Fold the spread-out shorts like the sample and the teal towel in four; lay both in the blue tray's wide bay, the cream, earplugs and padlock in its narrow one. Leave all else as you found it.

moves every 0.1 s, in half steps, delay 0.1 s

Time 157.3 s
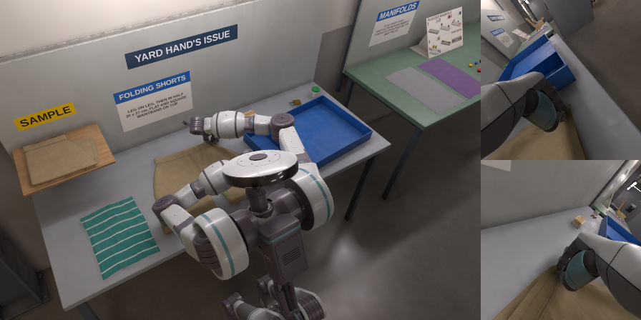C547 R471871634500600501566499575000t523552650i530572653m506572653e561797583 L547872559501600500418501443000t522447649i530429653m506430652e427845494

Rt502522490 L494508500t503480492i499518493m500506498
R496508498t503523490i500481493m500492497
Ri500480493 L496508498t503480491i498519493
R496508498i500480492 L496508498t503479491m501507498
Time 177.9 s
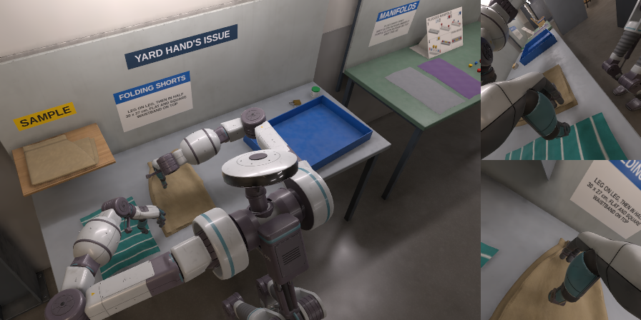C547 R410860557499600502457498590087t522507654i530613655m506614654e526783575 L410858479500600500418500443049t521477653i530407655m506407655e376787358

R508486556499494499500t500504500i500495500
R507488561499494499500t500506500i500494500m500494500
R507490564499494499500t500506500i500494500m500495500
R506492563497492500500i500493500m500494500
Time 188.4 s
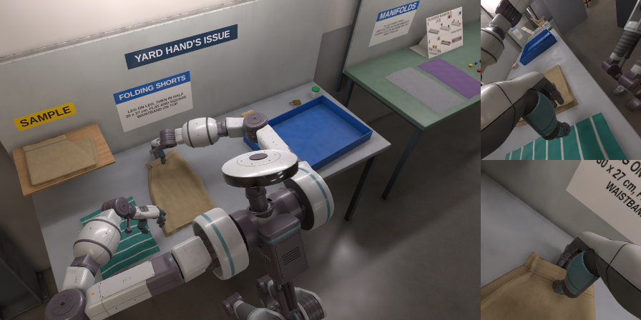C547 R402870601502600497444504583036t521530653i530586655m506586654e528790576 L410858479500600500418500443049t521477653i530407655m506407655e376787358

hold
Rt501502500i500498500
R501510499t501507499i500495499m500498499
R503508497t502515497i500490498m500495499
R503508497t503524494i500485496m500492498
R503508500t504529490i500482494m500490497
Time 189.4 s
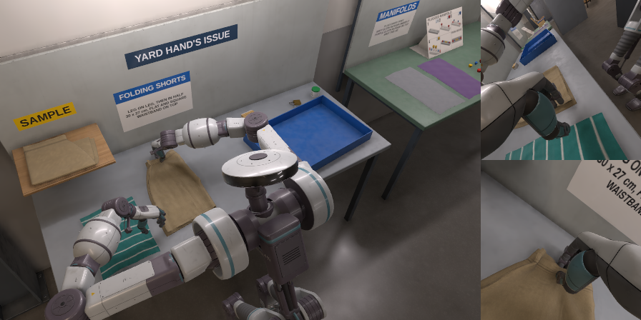C547 R402871600502600497444504583003t523551648i530572652m506576652e529791576 L410858479500600500418500443049t521477653i530407655m506407655e376787358

R503508497t501510498i499491498m500495500
R504508496t501511497i500490497
R504510496t501510497i500490497m501495499
R504510496t501511496i500488496m501494498
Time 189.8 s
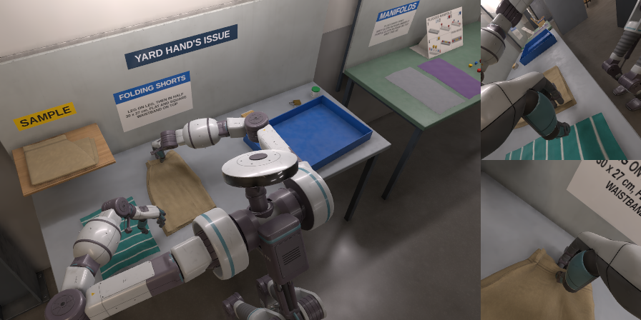C547 R403871599501600497444503583002t523551649i530572653m505575653e530790577 L410858479500600500418500443049t521477653i530407655m506407655e376787358

R503510494t501509497i500490497
Rt502516494i500485495m500493497
R503510494t502517494m500493498
R503510494t502520491i499483493m500492497
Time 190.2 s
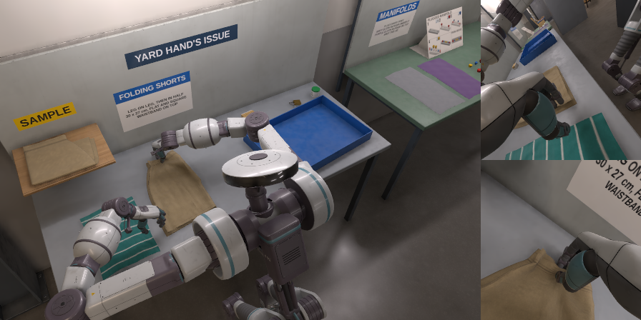C547 R403871599501600497444503583001t523551650i530571653m506573653e530790577 L410858479500600500418500443049t521477653i530407655m506407655e376787358

R503510494t502522491i499482493m500491497
R503510494i499481493
R503508494
R503510494t502523490i498480492m501492497
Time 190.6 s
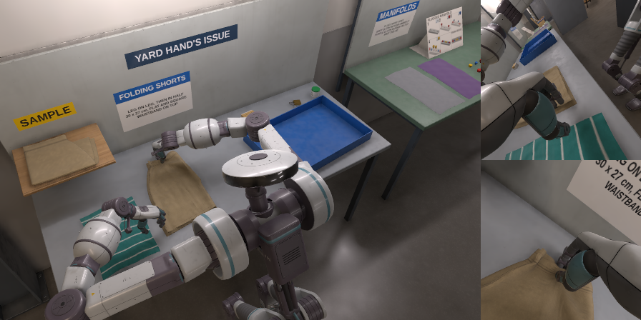C547 R404870598501600497444503583000t523552650i531571654m506570652e531790577 L410858479500600500418500443049t521477653i530407655m506407655e376787358

R504510496i498479492
hold
R503510497m500493497
Rt503525489i500479491m500493497
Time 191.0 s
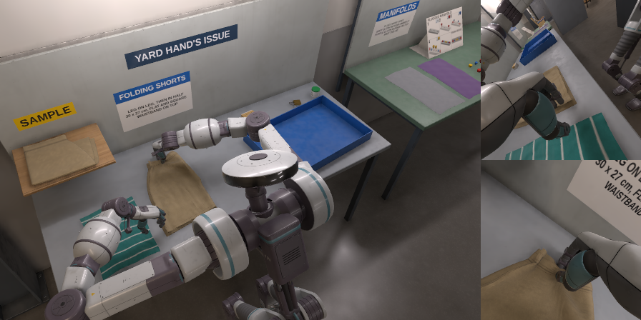C547 R404870597501600497444503583000t522551650i529571654m506569652e531790577 L410858479500600500418500443049t521477653i530407655m506407655e376787358

R501510499
Ri499478491
Rm500492497
hold
Rt503525489
hold
Rt504526489
hold
R501508499i498478491
R503496497503500500500m501491496
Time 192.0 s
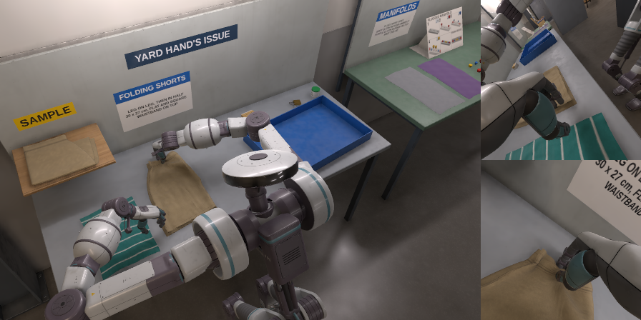C547 R404870597501600497444503583000t522552651i531571655m505569653e531790577 L410858479500600500418500443049t521477653i530407655m506407655e376787358

R503482497506500500500t504526488i499477490
R506466495
R506456492
R509450486
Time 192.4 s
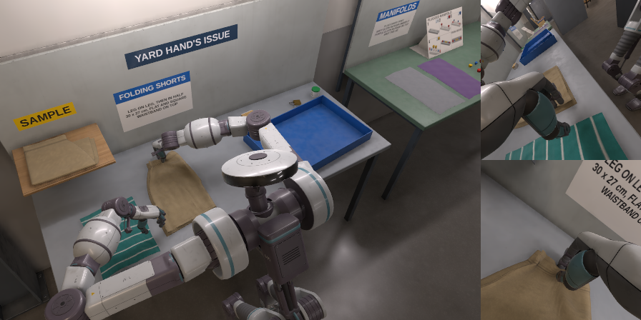C547 R405867597501600500444501583000t521552651i528571655m505568653e532788578 L410858479500600500418500443049t521477653i530407655m506407655e376787358

R512448484
R515448478500498500500
R517450474
R521450470500500500500
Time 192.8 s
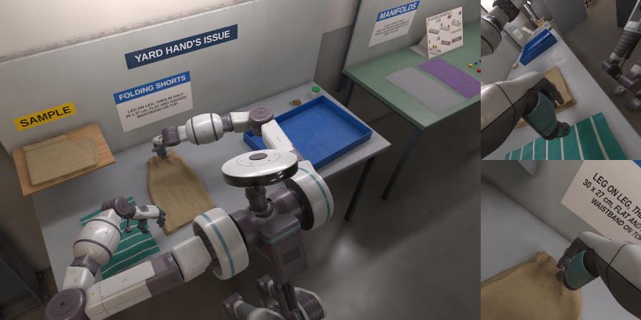C547 R407857593501600500443500582000t521552651i528571655m505568653e535782579 L410858479500600500418500443049t521477653i530407655m506407655e376786358

R524454464
R526456463
R526458463
R524462464
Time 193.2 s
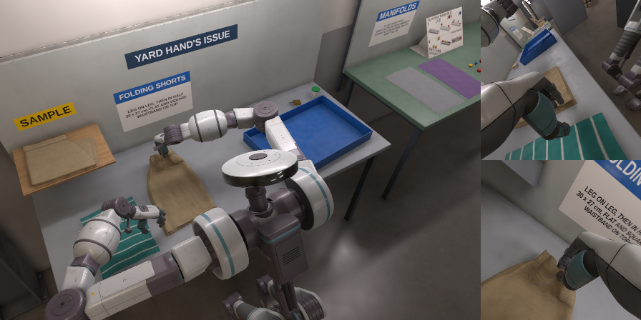C547 R411848587500600500443500582000t521552651i528571655m505568653e540777581 L410858479500600500418500443049t521477653i530407655m506407655e376786358

R524464464
R523468466
R523470468
R520472471
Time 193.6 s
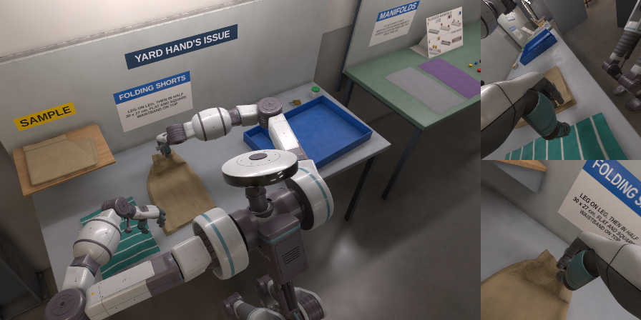C547 R416840580500600500443500582000t521552651i528571655m505568653e544773582 L410858479500600500418500443049t521477653i530407655m506407655e376786358

R517474474
R517478477
R514482479
R510488488
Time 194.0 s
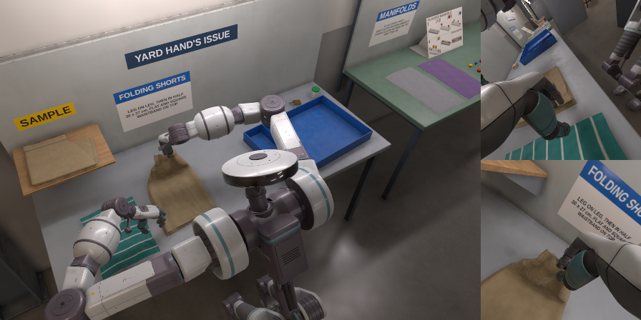C547 R420835574500600500443500582000t521552651i528571655m505568653e546770582 L410858479500600500418500443049t521477653i530407655m506407655e376787358

hold
R500500500
hold
hold
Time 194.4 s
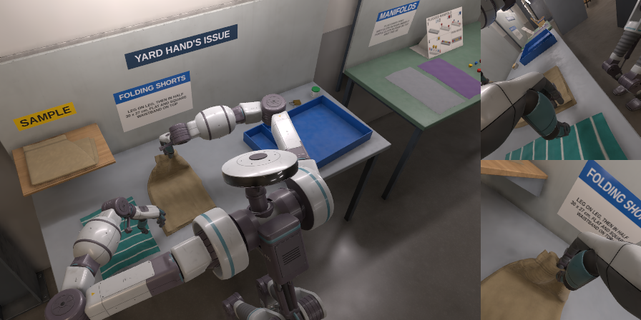C547 R421834573500600500443500582000t521552651i528571655m505568653e547769582 L410858479500600500418500443049t521477653i530407655m506407655e376787358

hold
hold
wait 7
R506490492501500501500
R512482481503500503500
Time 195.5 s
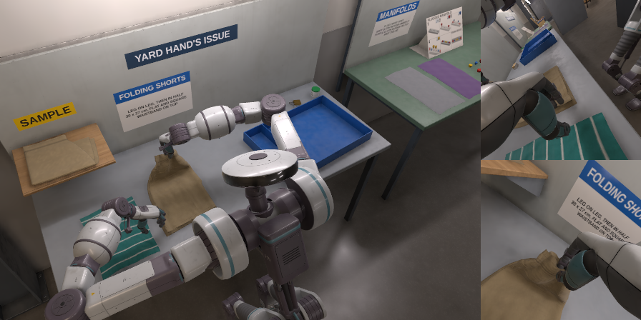C547 R421834573501600500443500582000t521552651i528571655m505568653e547769582 L410858479500600500418500443049t521477653i530407655m506407655e376787358

R518476472506500503500
R520476471506500503500
R521478470507500505500
R521480467507500505500
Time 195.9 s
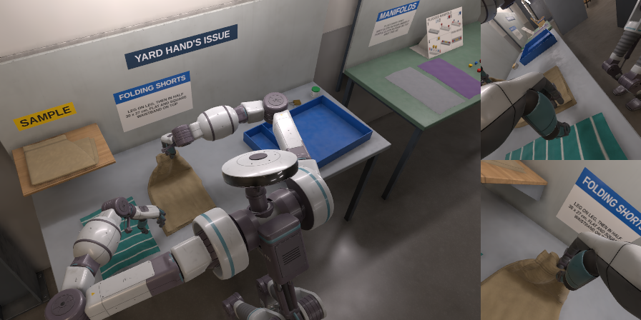C547 R425829568498600503443496582000t521552651i528571655m505568653e549767582 L410858479500600500418500443049t521477653i530407655m506407655e376787358

R524482464507500505500
R526482463507500505500
R529486460507500505500e510480499
R529492457507500505500e507482499
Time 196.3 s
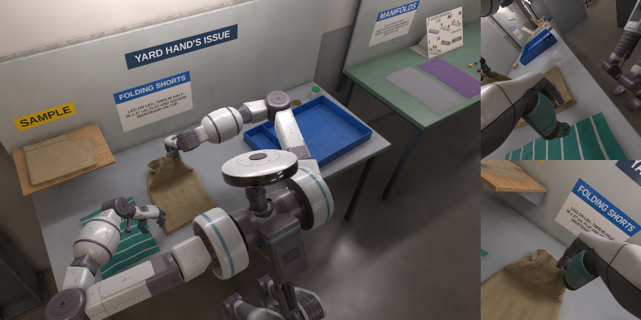C547 R429826561494599509444489582000t521552651i528571655m505568653e552764583 L410858479500600500418500443049t521477653i530407655m506407655e376787358

R529498454508500506500e506492500
R530504453510500505500
R532508452511502506500
R535514449511502506500
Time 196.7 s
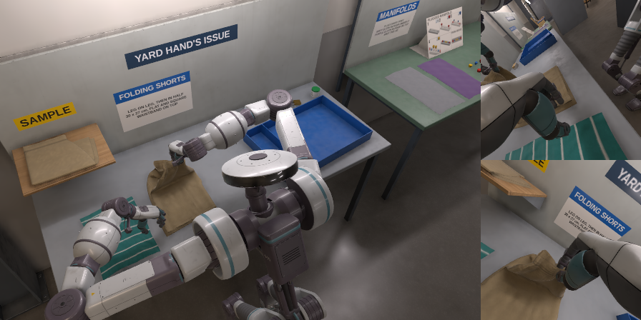C547 R435825552490598515444482581000t521552651i528571655m505568653e553763583 L410858479500600500418500443049t521477653i530407655m506407655e376787358

R536522448511500506500
R536524448511500506500
R535526449511500506500
R533528450510500507500
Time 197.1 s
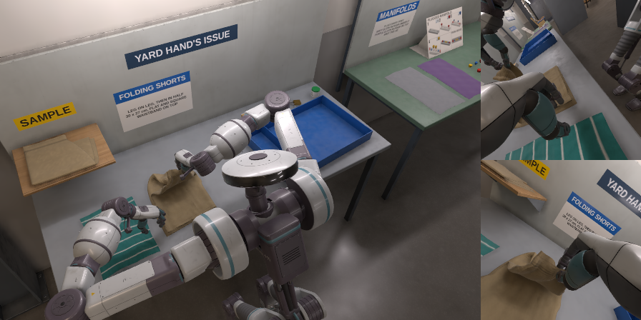C547 R442829542485596523446473579000t521552651i528571655m505568653e551764582 L410858479500600500418500443049t521477653i530407655m506407655e376787358

R530528453510500507500
R530532453511500506500e463500493
R529536454511500506500e447474484
R527538456511500506500e443468482
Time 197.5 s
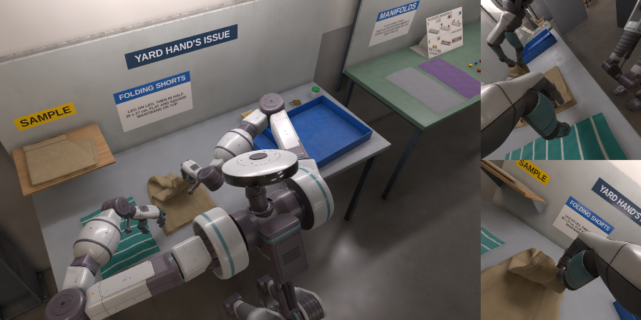C547 R448835533479593530447464577000t521552651i528571655m505568653e546767582 L410858479500600500418500443049t521477653i530407655m506407655e376787358

R527544459510500505500e437476479
R524536464510500505500e432470473
R524546467508500503500e429482473
R520538468507500505500e437502476 Le500502500
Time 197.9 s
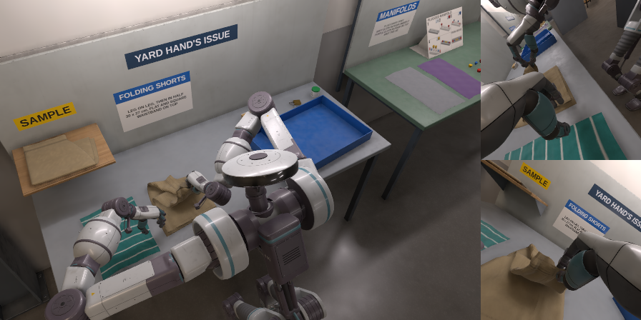C547 R453843526475590536449456574000t521552651i528571655m505568653e534762577 L410858479500600500418500443049t521477653i530407655m506407655e376787358

R520540471506502503500
R518538475506502503500
R515538478506500503500
R514538479504500502500
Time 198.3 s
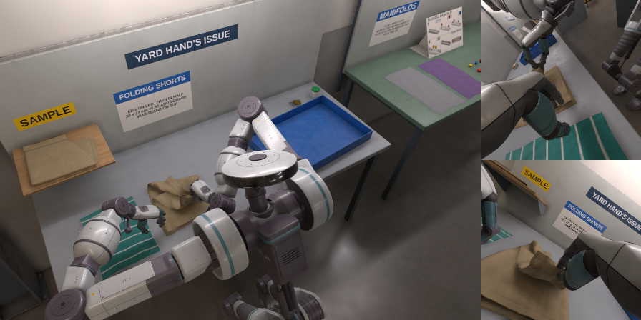C547 R457851520472588540451452572000t521552651i528571655m505568653e523765573 L410858479500600500418500443049t521477653i530407655m506407655e376787358

R512536481504500502500e462528483
R511534482e450500472
R509532483504500502500e432472459
R509530486e434464458
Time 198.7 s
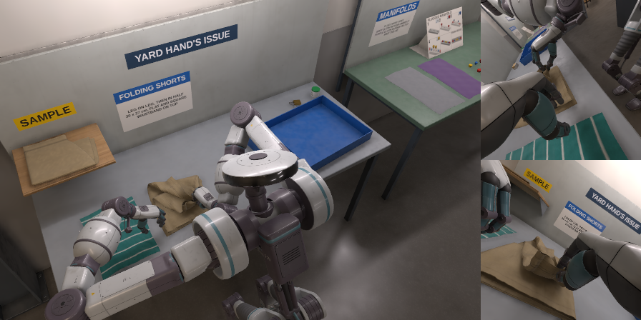C547 R459858517471586542451449571000t521552651i528571655m505568653e515770570 L410858479500600500418500443049t521477653i530407655m506407655e376787358

R505516493e459476470
R503506497e485494487
Re497498497
hold
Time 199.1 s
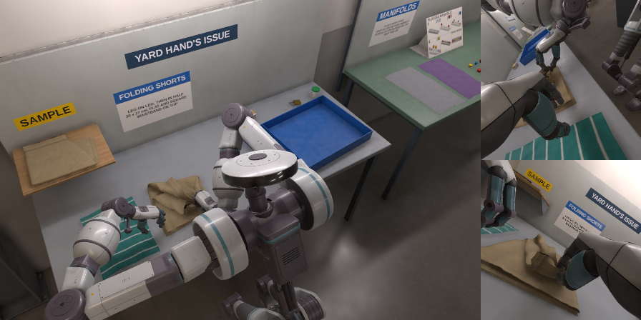C547 R460861515471585543452448570000t521552651i528571655m505568653e506765564 L410858479500600500418500443049t521477653i530407655m506407655e376787358

hold
hold
hold
hold
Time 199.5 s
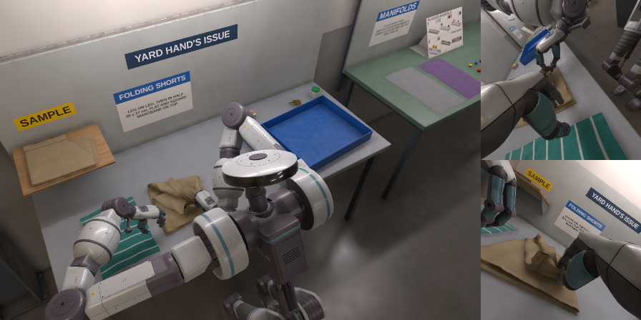C547 R460861515471585543452448570000t521552651i528571655m505568653e506765564 L410858479500600500418500443049t521477653i530407655m506407655e376787358

hold
L497492503500494500500
L497486506500486500500
L494480508500480500500t501501500i500499500
L495480510500478500500i500499500
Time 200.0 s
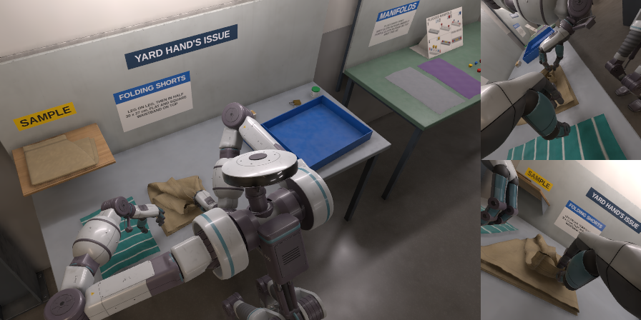C547 R460861516471586543452448571000t521552651i528571655m505568653e506765564 L410856480500600500422500438049t521477653i530407655m506407655e376785357

R500500500 L492478512500474500500m500499500
L492476512500472500500t500501500
L492476515500472500500t500501500i500499500m500499500
L492476518500470500500
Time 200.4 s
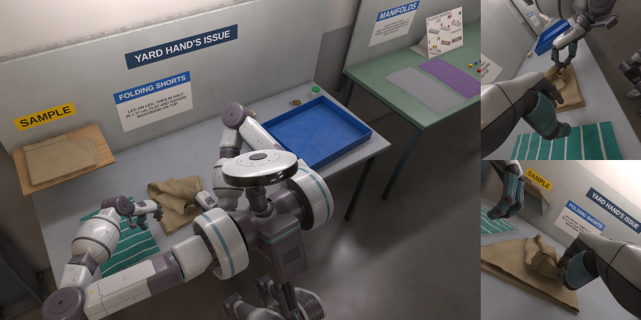C547 R460861516471585543452448571000t521552651i528571655m505568653e506765564 L408852482500600500434500425051t522478653i530406655m506406655e377779356

L491474522501468499500t500502500i500499500m500499500
L489474524501466499500
L489476526500466500500i500499500m500499500
L489478526500466500500
